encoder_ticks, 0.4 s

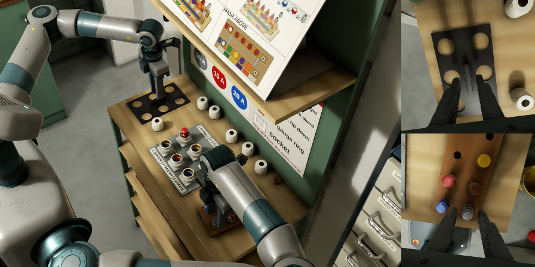R joints 98 47 -94 130 -85 88 -94, 460 -199 67, 0 0 -100, -5 -100 0, 40. L joints 93 53 -92 104 -88 90 -133, 598 323 55, 1 0 -100, -6 -100 0, 30. Torso joints 640. Base. Camera 54 -696 1202, 37 52 -77, 81 -59 -1
3164,2582,977,3532,1083,3047,980,40,3110,2652,1007,3227,1045,3075,535,30,640,0,0,2048

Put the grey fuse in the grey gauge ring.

3137,2581,965,3535,1047,3034,985,40,3110,2652,1007,3227,1045,3075,535,30,640,0,0,2048
